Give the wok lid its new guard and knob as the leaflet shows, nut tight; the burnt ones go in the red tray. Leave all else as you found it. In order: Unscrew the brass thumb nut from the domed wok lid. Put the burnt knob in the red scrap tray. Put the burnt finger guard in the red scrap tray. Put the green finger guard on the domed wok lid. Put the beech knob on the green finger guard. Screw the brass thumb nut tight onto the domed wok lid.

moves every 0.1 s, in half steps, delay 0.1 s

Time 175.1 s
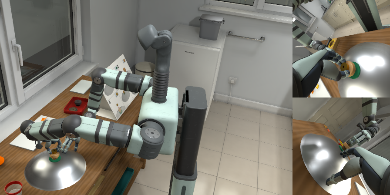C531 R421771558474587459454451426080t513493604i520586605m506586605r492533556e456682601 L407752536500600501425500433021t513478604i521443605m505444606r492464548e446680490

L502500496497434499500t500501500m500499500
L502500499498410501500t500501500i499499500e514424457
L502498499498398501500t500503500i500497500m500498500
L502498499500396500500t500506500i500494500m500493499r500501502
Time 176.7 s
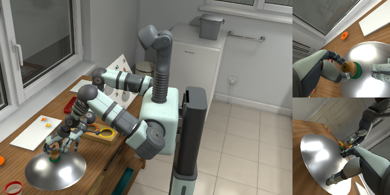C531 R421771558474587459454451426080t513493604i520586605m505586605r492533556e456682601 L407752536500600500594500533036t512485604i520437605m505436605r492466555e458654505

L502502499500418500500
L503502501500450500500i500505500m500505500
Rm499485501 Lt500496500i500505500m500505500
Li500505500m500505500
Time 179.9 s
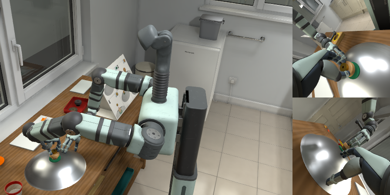C531 R421771558474587459454451426080t513493604i520586605m505586605r492533556e456682601 L407753536500600501449501414024t512479604i520443606m505443606r492464549e446674487

L501498497498408501500t500506500i500493499m500493499r500501502
L502498499500420500500t500505500i500495499r500501504
Rm500486501 L502498499500452500500i500497500m500496500r500501505
L500500500r500501504
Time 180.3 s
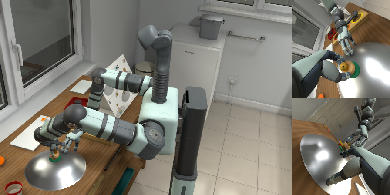C531 R421771558474587459454451426080t513493604i520586605m505585605r492533556e456682601 L407752536500600500508500400035t512484604i520437605m505436605r492465551e450661479

Lm501500500r500501503
hold
Rm500486502
hold
L503500501
Rm500486502 L502500503
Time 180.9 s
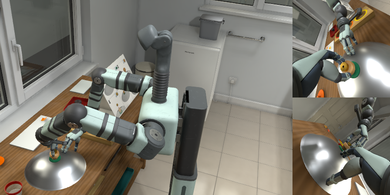C531 R421771558474587459454451426080t513493604i520586605m505586605r492533556e456682601 L407752536500600500511500401036t512485604i520436606m506436605r492466555e451660479

L501500502
hold
hold
L499498498t500497500i500503499m500503500
Rm500486501 L499496498t501495500m500502500
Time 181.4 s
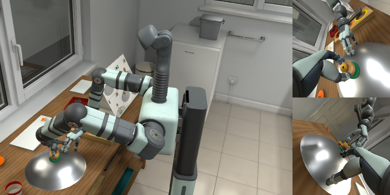C531 R421771558474587459454451426080t513493604i520586605m505586605r492533556e456682602 L407752536500600500511500401035t512484604i520437605m506436605r492466555e451660479

Lt501485497i500508498m499506498r500500499
Lt500499500i500502500m500502500r500500501
Lt500499501i500504501m500504501
Lt500504501r500500501
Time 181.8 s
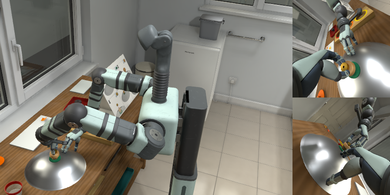C531 R421771558474587459454451426080t513493604i520586605m505585605r492533556e456682602 L407752536500600500511500401026t513479604i520441605m505441605r492466556e451660479

Li500504500m500504500
Lt500502500i500505500m500505500
Lt500494499i500503499m500503499
Rm499487501 Lt501481495i499508498m500508497r500500498
Lt503470489i498514495m499513494r500500497
Lt503469487i498516494m499515493
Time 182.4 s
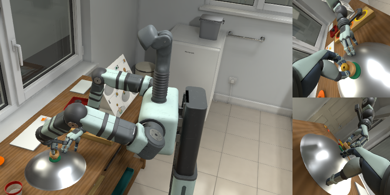C531 R421771558474587459454451426080t513493604i520586605m506586605r492533556e456682602 L407752536500600500511500401021t513478604i520445605m505444605r492466555e451660479

Lt503469487i497517494m499516493r500500498
Lt503470487i497518494r500500498
Lr500500498
Lr500500498
hold
Lr500500498
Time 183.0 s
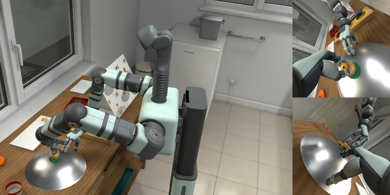C531 R421771558474587459454451426080t513493604i520586605m505586605r492533556e456682601 L407752536500600500511500401018t513476604i520446605m504445605r492466550e451660479

hold
L499500498
Lr500499498
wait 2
Rm500487501 L499500498501516502500
L499500498500536500500t502470486i497517493r500499499
L499500498500550500500
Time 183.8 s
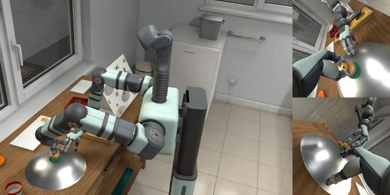C531 R421771558474587459454451426080t513493604i520586605m505586605r492533556e456682601 L407752536500600500507500400018t514476604i520445606m504446605r492465548e451660479

Rm500487502 L502500499500556500500
L502498499500558500500
L502498499502554499500t497471487i499520493m501514494r499499500
L502500499502548499500
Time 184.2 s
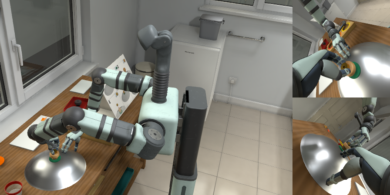C531 R421771558474587459454451426080t513493604i520586605m505586605r492533556e456682602 L407752536500600500468500405018t518476604i518444605m504446605r492464547e448667483

L502500499500540500500t494471487
L502498499500524500500
Rm500487501 Li497517494
Lt493472487i497516494m500513494
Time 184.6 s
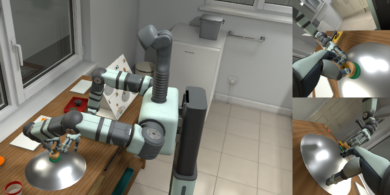C531 R421771558474587459454451426080t513493604i520586605m505586605r492533556e456682602 L407752536500600500444500417017t518476604i520446605m505446605r491464547e446673486

hold
R504512499 Lt494479492i499512496m500510496
R504500499m500487501 Lt498493498i500504499m500504499
R504484499 Lt501500500i500499500m501500500
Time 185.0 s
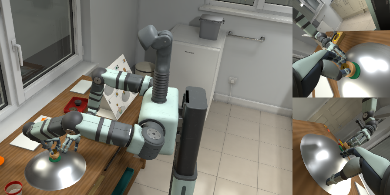C531 R421770558474588459454452426079t513493604i520586605m505584606r492533556e456681601 L407752536500600500443500418018t518476604i520445606m504445605r491464547e446674486

R504454499508504494500 Lt500501500m500499500
R506424501510510493500t500502500i500498500m500497499 L502496499t499501500
R512402504513520491500t500504500i500496500m500505499 L503490498t498501500i499500500m500499500
R522400511515526487500t500505501i500497501m500504499r500500499 L503480498t498502500i500498500m500497500
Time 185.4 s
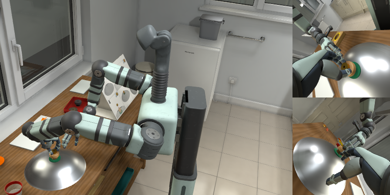C531 R422757559476591467446459427071t513495605i520583605m505575606r492533556e460663596 L407751536500600500443500418023t518478604i520443606m504444606r491464547e447673486

R536404524517530486500t500503500i500497500m500506500r500501500 L503460498500498500500t497506500i500494500m501493500r500501502
R549418537518532483500 L507442495500494500500t496509500i500491499m501490499r501502505
R562432548516532482500 L516436484500486500500t496510500i500491499m501490499r501502505
R566446554515530483500e573426455 L526442470500476500500t497500500i500501500m500501500r500502505
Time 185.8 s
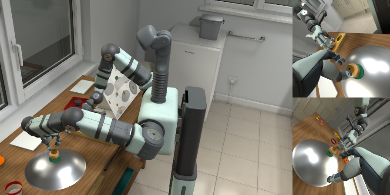C531 R432739567481597483426475437069t513498605i520580605m505580606r492534555e476638586 L408741534500600500447500415039t515486604i520434605m505434605r492465551e449664483

R557462544511522488500r500499500e557450463 L539456454500468500500t498501500i500501500m500501500r500501504
R538476530508516490500 L547470444500466500500t499503500i500498500m500498500r500500503
R520490515 L550480439500464500500t500508500i500492500m500492500
L548486443500466500500t500511500i500489500m500489500r500500501e546446447
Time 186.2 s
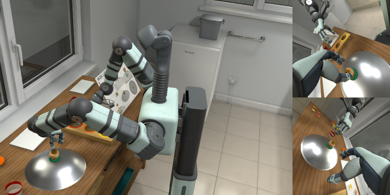C531 R440734574486599491417484446070t513498605i520580605m505581606r492534556e484631581 L416734525500600501466501406042t513488604i520434605m505434605r492466555e456651476

R501500502 L539490454497474499500t500511500i500489500m500489500e536464456
L527492469497484499500t500510500i500491500m500491500e525478473
L514496485500492500500t500506500e511490488
hold
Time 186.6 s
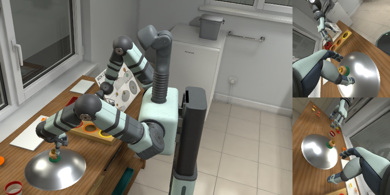C531 R440734574487599491417484446070t513498605i520580605m505581606r492533555e485630581 L423733516500600500483500402067t513500604i520421606m505421605r492466555e464642467

hold
hold
hold
hold
L504498499
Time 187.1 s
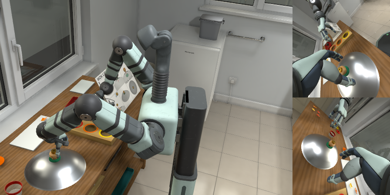C531 R440734574487599491417484446070t513498605i520580605m505581606r492533555e485630581 L423733516500600500483500401070t513502604i520420606m505420605r492466555e464641466

R504500502
L503498501
hold
hold
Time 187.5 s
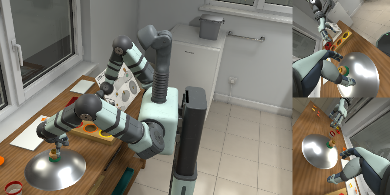C531 R441734574487599491417484446070t513498605i520580605m505581606r492533555e485630581 L423732516500600500483500401070t513502604i520420606m505420605r492466555e465641466

hold
hold
hold
hold
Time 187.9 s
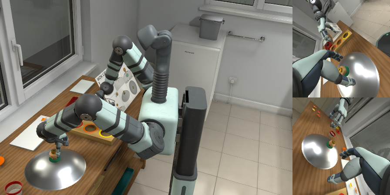C531 R441734574487599491417484446070t513498605i520580605m505581606r492533555e485630581 L423732516500600500483500401070t513502604i520420606m505420605r492466555e465641466

hold
hold
hold
hold
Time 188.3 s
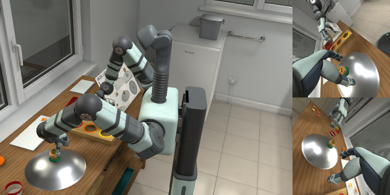C531 R441734574487599491417484446070t513498605i520580605m505581606r492533555e485630581 L423732516500600500483500401070t513502604i520420606m505420605r492466555e465641466

done
